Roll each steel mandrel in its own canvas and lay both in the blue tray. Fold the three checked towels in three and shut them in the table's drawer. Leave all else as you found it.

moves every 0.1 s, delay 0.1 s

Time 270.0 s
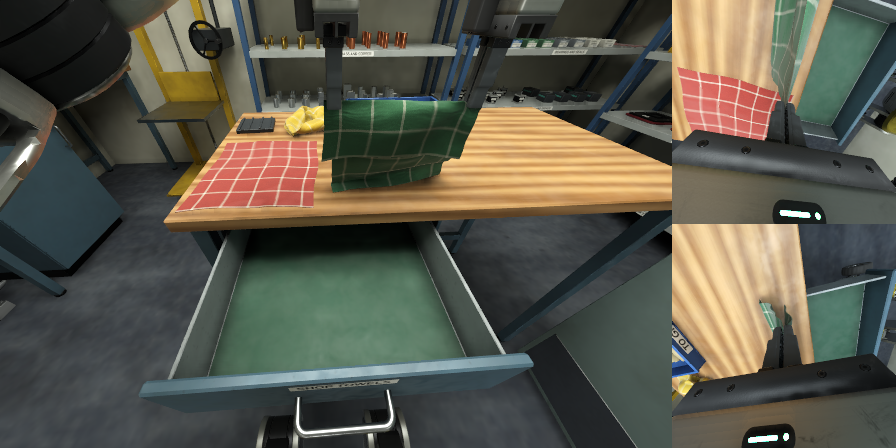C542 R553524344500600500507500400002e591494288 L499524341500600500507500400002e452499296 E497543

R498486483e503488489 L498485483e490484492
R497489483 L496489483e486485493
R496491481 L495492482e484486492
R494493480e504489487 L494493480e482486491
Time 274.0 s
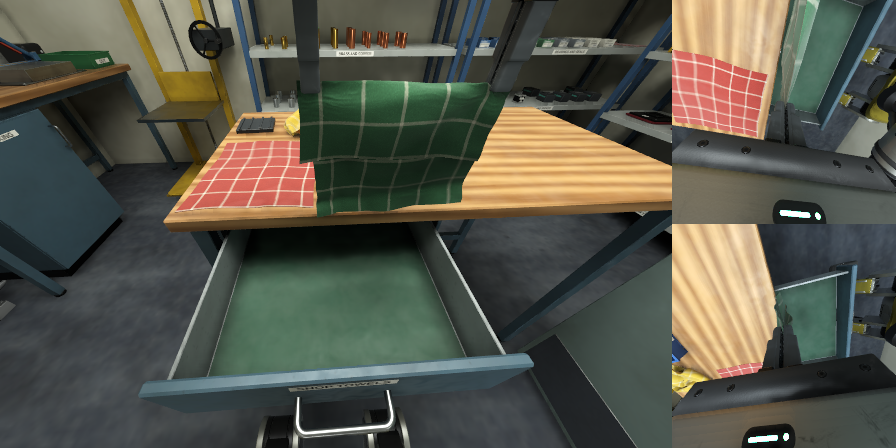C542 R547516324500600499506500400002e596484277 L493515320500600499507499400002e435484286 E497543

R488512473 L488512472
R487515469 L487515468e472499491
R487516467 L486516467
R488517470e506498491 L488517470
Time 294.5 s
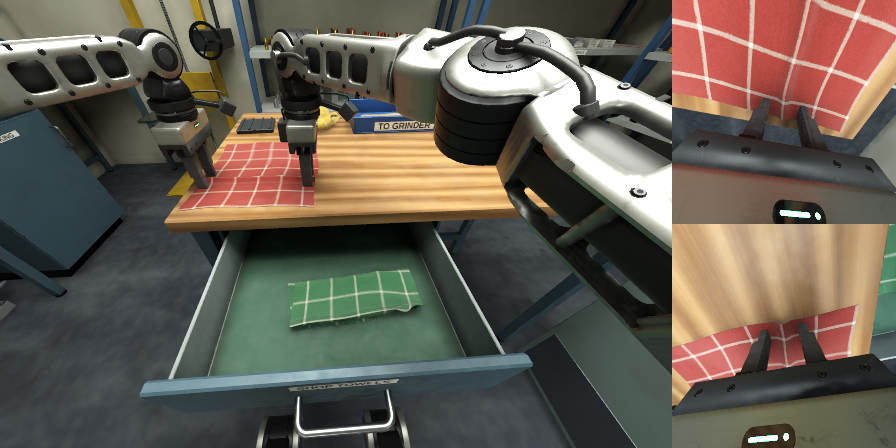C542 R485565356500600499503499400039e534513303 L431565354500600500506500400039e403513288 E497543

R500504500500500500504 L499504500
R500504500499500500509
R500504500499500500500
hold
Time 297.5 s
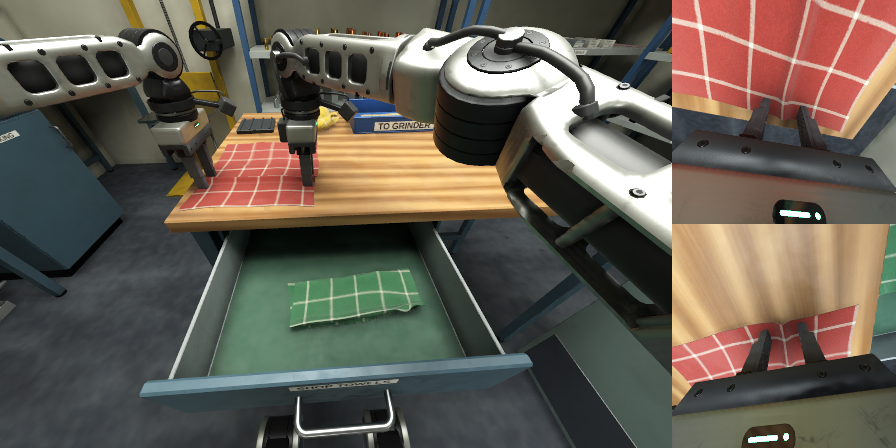C542 R485565356500600500503500400038e534513303 L431565354500600500506500400039e403513288 E497543

R500503500 L500504500
R500503500499500500497
R500503500499500500490
hold
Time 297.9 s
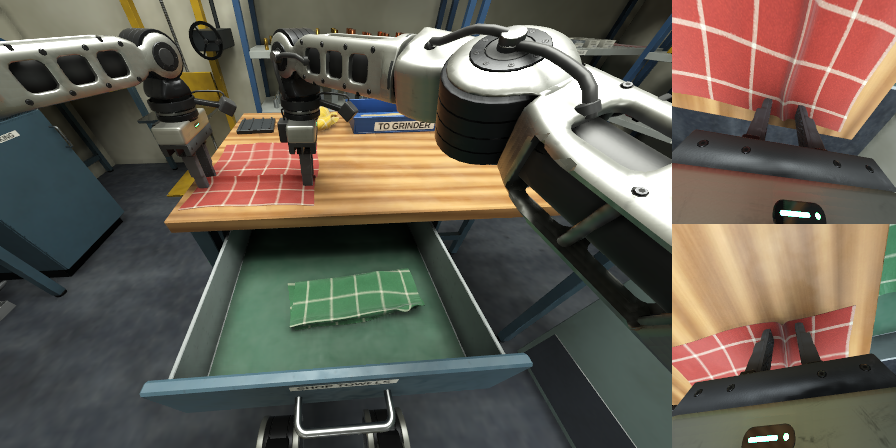C542 R485565356500600500503500400031e534513304 L431565354500600500507500400034e403513288 E497543

R499504500500500500509
hold
hold
R500503501
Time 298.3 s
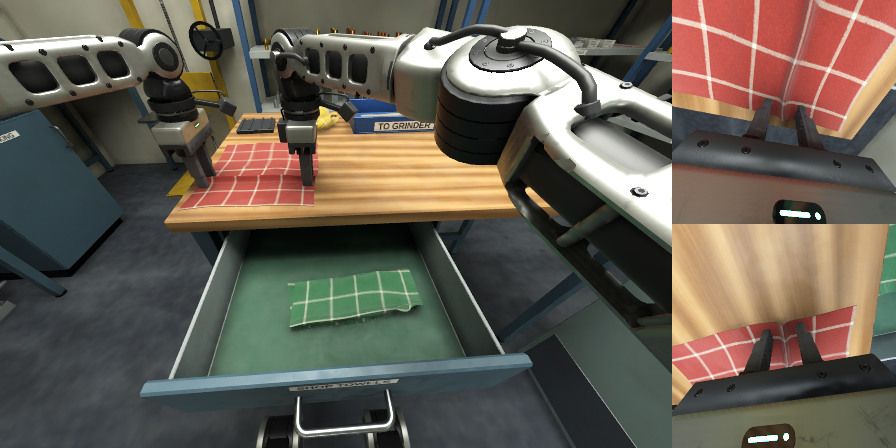C542 R485565356500600500503500400033e534513304 L431565354499600500507500400034e403513288 E497543

R500504501499500500496 L499504500499501500495
hold
R500504500
hold
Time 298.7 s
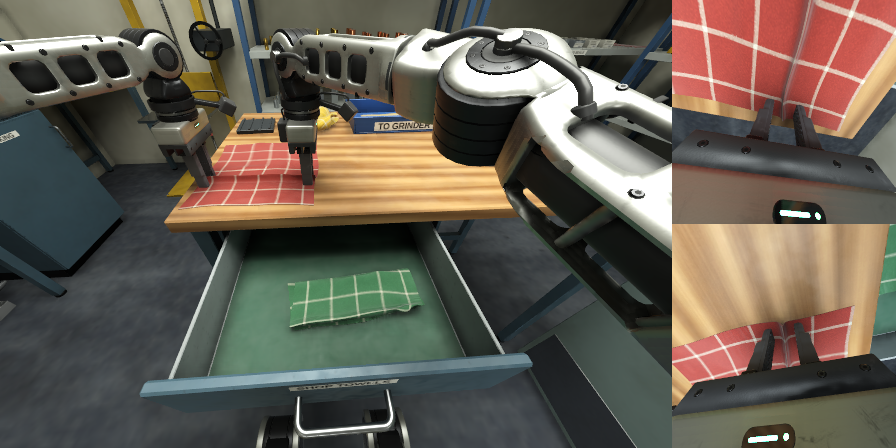C542 R485565356500600499503499400029e534514303 L431565354499600499506500400029e403513288 E497543

hold
hold
R500505500
hold
R500504500
hold
hold
hold
R500505500 L500503500
hold
hold
R500504500 L499504500
hold
hold
hold
R500505500
hold
hold
R500504500
hold
hold
R500505500 L500503500
hold
hold
R500504500 L499504500
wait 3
R500505500
hold
hold
L500503500
R500504500
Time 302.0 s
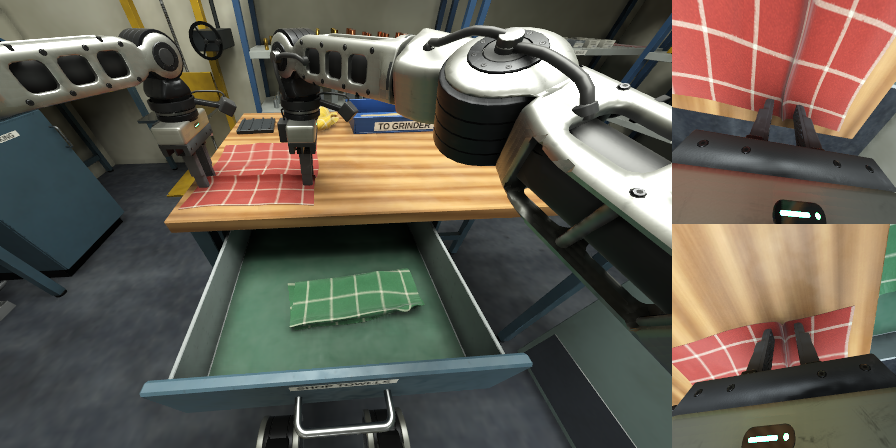C542 R485565356500600500503500400029e534514304 L431565354500600500506500400029e403514288 E497543

hold
L499504500
hold
R500505500
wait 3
R500504500
hold
L499503500
R500505500
hold
L500504500500499500500
R500504500500500500495 L500504500500499500496
hold
L499504500499500500497
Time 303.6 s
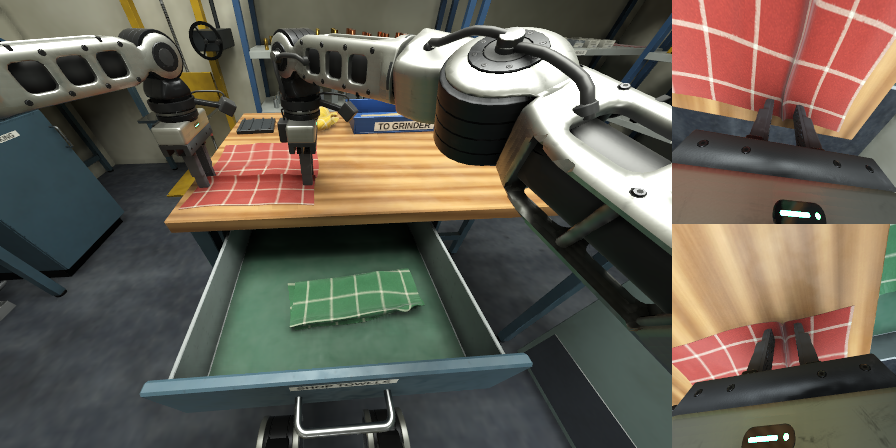C542 R485565356500600500503500400024e534513304 L431565354500600500507500400025e403514288 E497543

hold
hold
R500505500
hold
hold
R500504500
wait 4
R500505500 L499503500
hold
R500504500 L499504501
hold
hold
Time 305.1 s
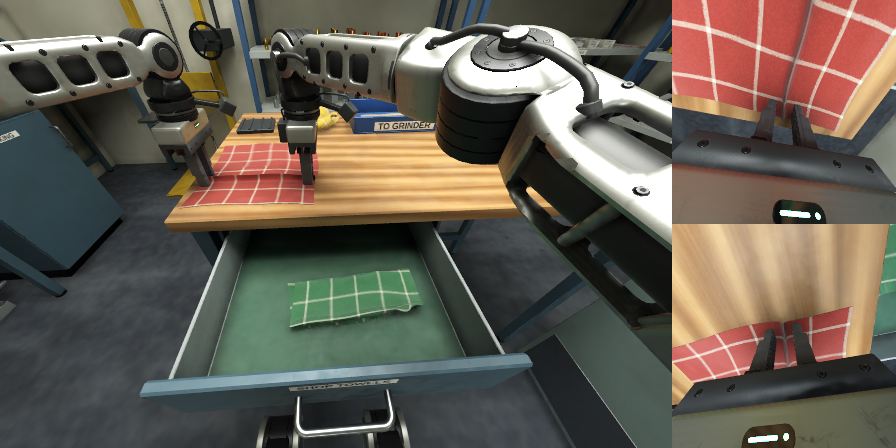C542 R485565356500600500503500400024e534513304 L431565354500600499507500400022e403514288 E497543

hold
R500505500
hold
hold
hold
R500504500
hold
hold
R500505500
hold
hold
R500504500
hold
hold
R500505500
L499503500
hold
R500504500 L499504500
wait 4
R500505500
hold
hold
R500504500
hold
hold
hold
R500505500
hold
R500504500
R500504500499500500495 L499504500500500500497
hold
R500505500 L499504500499500500500
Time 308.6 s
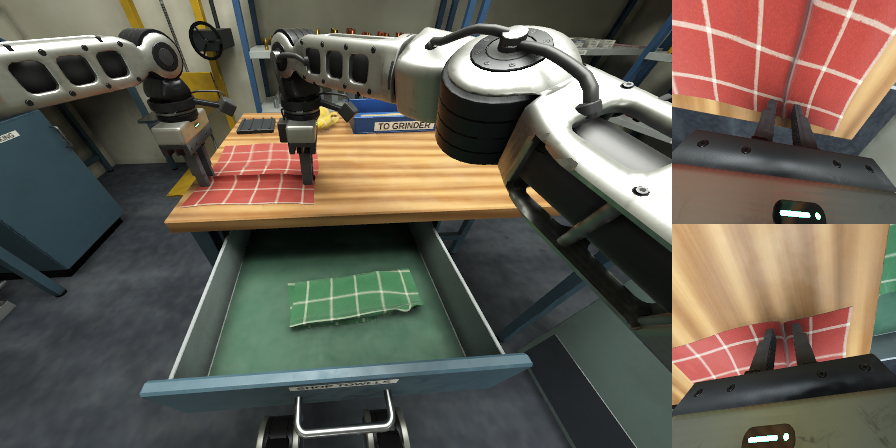C542 R485565356500600500503500400019e534513304 L431565354500600500507500400020e403514288 E497543

hold
R500504501499500500495 L499503501499500500495
L499504500
R500505500500500500496 L499504500500500500495
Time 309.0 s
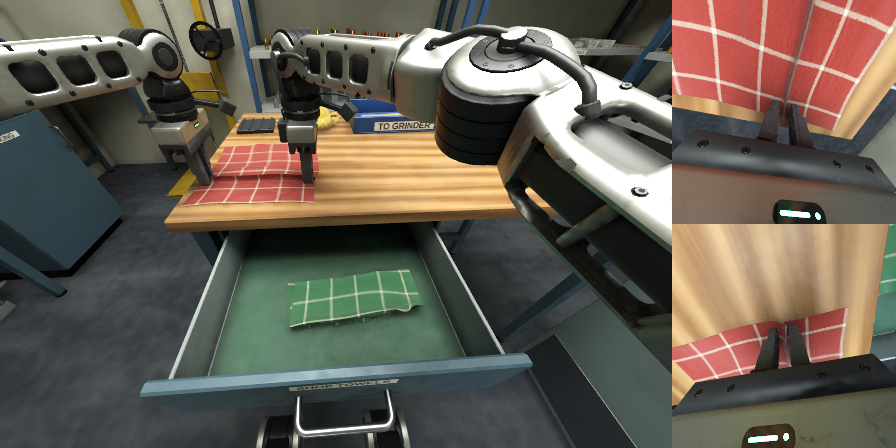C542 R485565356500600500503500400015e534514304 L431565354500600499507499400015e403514288 E497543

hold
R500504500499500499497
hold
R500504500500500500497 L499503501499500500497
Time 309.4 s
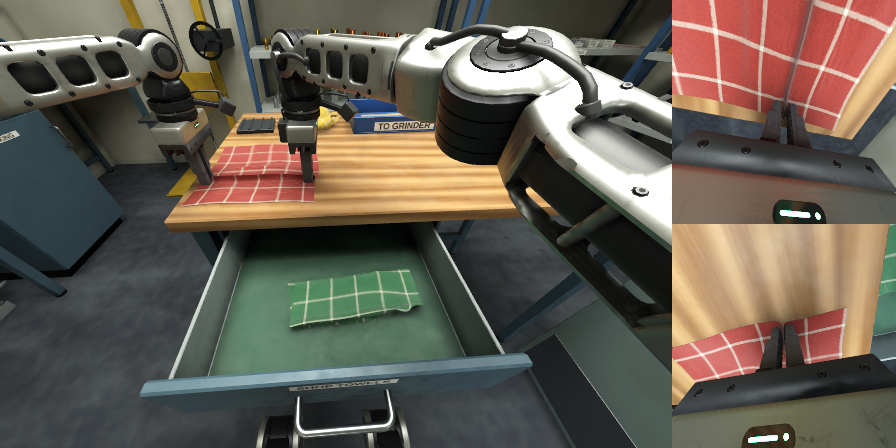C542 R485565356500600500503500400007e534514304 L431565354500600500507500400010e403514288 E497543

hold
R500505500 L499503500500500500495
hold
R500504500
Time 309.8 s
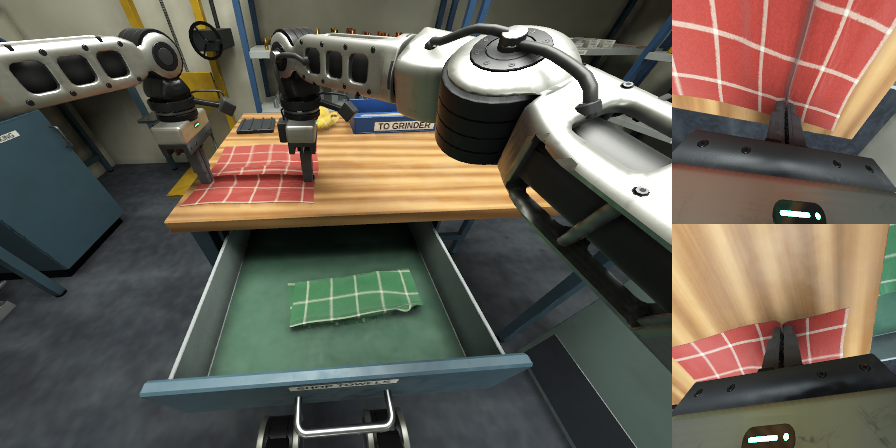C542 R485565356500600500503500400003e534513304 L431565354500600500507500400002e403514288 E497543

R500504500499500500490
L499504501
hold
hold
